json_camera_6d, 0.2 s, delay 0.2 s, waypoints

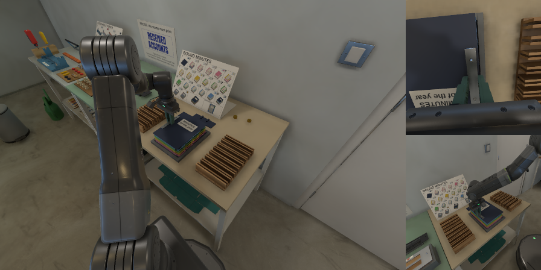R -167 -74 911, 0 70 71, -78 -45 44, 17. Base. Head -44 45. Camera 1462, 0 -70 -71
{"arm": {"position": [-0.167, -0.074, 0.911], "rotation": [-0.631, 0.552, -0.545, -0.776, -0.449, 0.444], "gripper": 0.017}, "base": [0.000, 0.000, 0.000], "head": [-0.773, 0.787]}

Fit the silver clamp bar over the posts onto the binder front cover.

{"arm": {"position": [-0.167, -0.074, 0.912], "rotation": [-0.638, 0.549, -0.540, -0.770, -0.454, 0.448], "gripper": 0.035}, "base": [0.000, 0.000, 0.001], "head": [-0.763, 0.788]}
